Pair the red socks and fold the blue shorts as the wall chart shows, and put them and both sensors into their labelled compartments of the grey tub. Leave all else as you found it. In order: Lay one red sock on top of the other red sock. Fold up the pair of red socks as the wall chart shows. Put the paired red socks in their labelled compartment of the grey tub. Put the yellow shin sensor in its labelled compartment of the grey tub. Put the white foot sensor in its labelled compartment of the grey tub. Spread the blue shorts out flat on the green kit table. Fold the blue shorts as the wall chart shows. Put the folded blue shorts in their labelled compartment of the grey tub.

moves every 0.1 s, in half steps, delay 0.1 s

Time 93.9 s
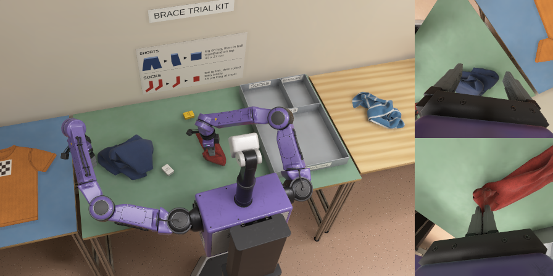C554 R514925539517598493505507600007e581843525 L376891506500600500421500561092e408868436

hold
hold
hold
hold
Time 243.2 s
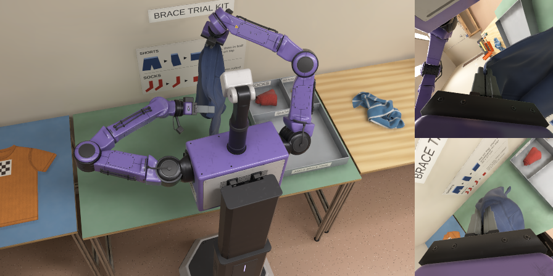C554 R509798586483589543591531471008e593771531 L514835531595527518468575558006e400820464

R527530535499526510500 L560460498459486507500e531424546
R527532535499524510500 L561460500461486505500
R527534535497524511500 L559462501461488505500
R527534535498524513500 L560462502463488504500
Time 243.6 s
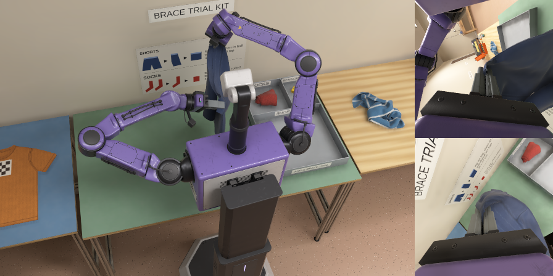C554 R513803592484588545584536459008e597773533 L524829531592534518461584538007e405808471

R527536532500524512500 L559464503463488504500
R526534531499522510500 L559464503465488505500
R524532527499520510500 L555468501467488504500
R520530525498518508500 L550470502472490504500
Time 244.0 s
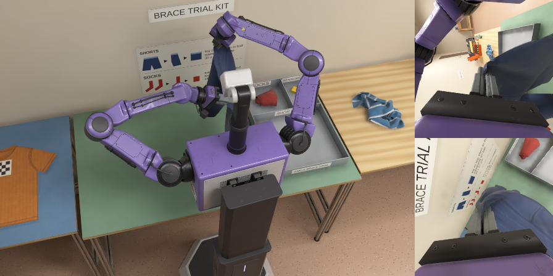C554 R518809597484587546575541448008e601776536 L533823531590541517457589516007e413795477

R519528523500516507500 L544474503473490502500
R517526520500514507500 L540476503478492502500
R515522517500512504500 L534482502480494503500
R513516513500510504500 L527484502485494502500
